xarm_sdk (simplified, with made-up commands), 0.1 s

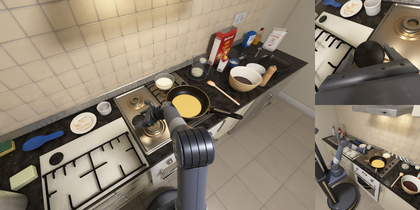R 602 -24 85, 50 58 -65, 75 -66 -1, 93. Base. Camera 143 89 792, 56 -29 -78, -47 -88 -1
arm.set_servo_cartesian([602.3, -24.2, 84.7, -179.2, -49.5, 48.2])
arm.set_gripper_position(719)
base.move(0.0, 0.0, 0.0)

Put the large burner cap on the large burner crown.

arm.set_servo_cartesian([586.9, -54.1, 84.6, -179.3, -49.5, 39.3])
arm.set_gripper_position(672)
